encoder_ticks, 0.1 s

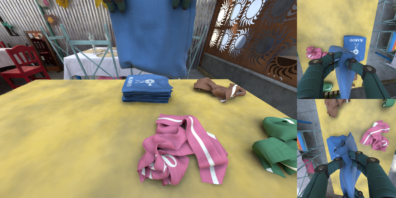R joints 118 48 -88 87 -73 83 62, 508 -71 1114, 17 2 -98, -98 -1 -17, 2, tips 0 -7 145, 12 10 147, -12 14 145. L joints 102 43 -64 87 -88 99 66, 507 70 1108, 17 0 -99, 99 0 17, 0, tips 0 0 143, 12 -17 146, -12 -18 145. Torso joints 484. Base. Head 0 35. Camera 196 0 1057, 82 0 -57, 0 -100 0
3388,2591,1050,3041,1216,2989,2759,2,0,-7,145,12,10,147,-12,14,145,3213,2541,1317,3038,1042,3173,2797,0,0,0,143,12,-17,146,-12,-18,145,484,0,0,2048,2048,2445

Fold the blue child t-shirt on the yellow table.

3388,2591,1050,3041,1216,2989,2760,0,0,17,131,12,-10,137,-12,-1,139,3212,2542,1317,3038,1042,3173,2796,0,0,-18,131,12,1,138,-12,-4,139,484,0,0,2048,2048,2445
